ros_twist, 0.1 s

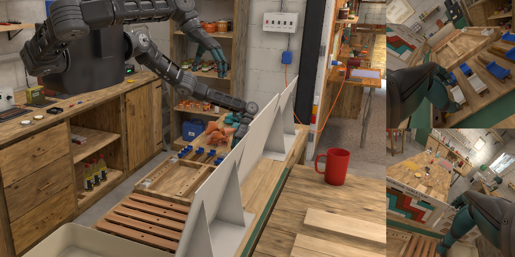R 592 9 590, 0 0 -100, 100 0 0, 96, tips 15 -12 123, 21 106 124, 4 106 125, -13 107 122. L 439 526 76, 1 -10 -100, -17 98 -10, 56, tips 15 -11 125, 24 -82 126, 6 -82 125, -10 -40 66. Base. Camera 1283 -1053 866, -54 76 -35, 81 58 2

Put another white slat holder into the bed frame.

right_twist: {linear: {x: 0.000, y: 0.000, z: 0.000}, angular: {x: 0.00, y: 0.00, z: 0.00}}
right_gripper: {position: 0.096}
right_thumb: {thumb_x: 0.000, thumb_y: 0.000, thumb_z: 0.000}
right_index: {index_x: 0.000, index_y: 0.000, index_z: 0.000}
right_middle: {middle_x: 0.000, middle_y: 0.000, middle_z: 0.000}
right_ring: {ring_x: 0.000, ring_y: 0.000, ring_z: 0.000}
left_twist: {linear: {x: -0.005, y: -0.008, z: -0.051}, angular: {x: -0.03, y: -0.08, z: 0.09}}
left_gripper: {position: 0.056}
left_thumb: {thumb_x: 0.000, thumb_y: 0.000, thumb_z: 0.000}
left_index: {index_x: 0.000, index_y: 0.000, index_z: 0.000}
left_middle: {middle_x: 0.000, middle_y: 0.000, middle_z: 0.000}
left_ring: {ring_x: 0.000, ring_y: 0.000, ring_z: 0.000}
cmd_vel: {linear: {x: 0.000, y: 0.000}, angular: {z: 0.00}}
